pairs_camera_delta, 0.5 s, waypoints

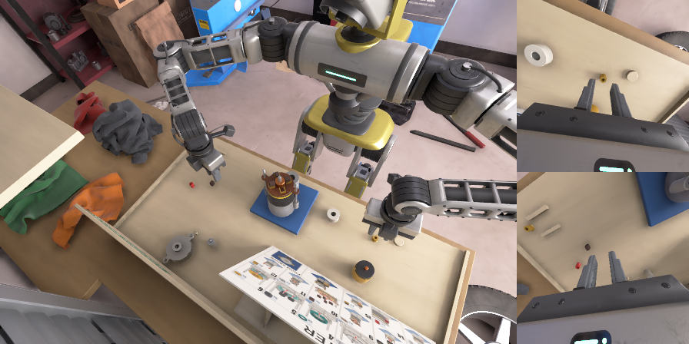R -131 6 765, 11 54 83, 70 55 -45, 22. L 313 157 674, 11 54 84, 90 31 -32, 28. Base. Camera 1586, -11 -54 -83

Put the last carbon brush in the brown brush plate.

R: position x=-30 y=+7 z=+60 rotation rx=-1.2 ry=-4.7 rz=-6.6 grip=+2 | L: position x=+0 y=+0 z=+0 | base forward=+0 left=+0 turn_left=+0.0
